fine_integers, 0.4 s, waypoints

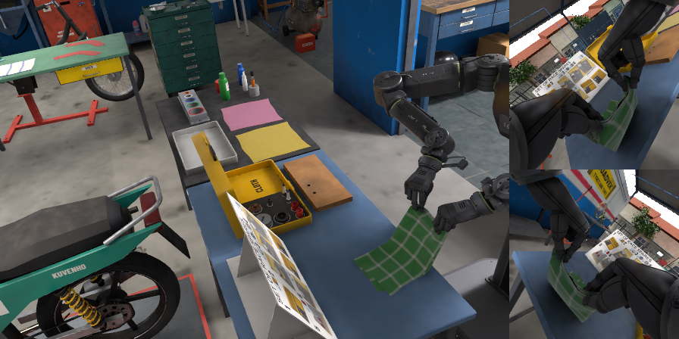R 470 -8 156, 21 17 -96, 89 39 26, 0, tips 14 28 105, 22 39 105, 6 40 106, -8 36 47, -18 35 42. L 473 83 153, 20 -17 -96, -88 39 -26, 0, tips 12 -36 106, 20 -45 106, 4 -42 107, -8 -36 47, -18 -35 43. Base. Camera 1155 723 993, -23 -79 -57, -93 35 -12
47025,-845,15603,16496,25471,3938,0,1356,2791,10508,2180,3935,10466,571,3975,10611,-840,3605,4708,-1825,3490,4245,47270,8287,15287,-16461,25536,-3920,0,1231,-3559,10552,1996,-4457,10629,384,-4215,10673,-846,-3570,4681,-1811,-3476,4282,0,0,0

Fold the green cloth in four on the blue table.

51161,-1050,12922,17447,26975,1929,0,1492,4862,9762,1696,3038,10068,375,3024,10033,-866,3583,4637,-1772,3415,4306,51438,8179,12683,-17444,26957,-1773,0,1480,-5837,9613,1742,-3213,10090,424,-2973,9936,-862,-3589,4654,-1756,-3397,4341,-15,-8,0
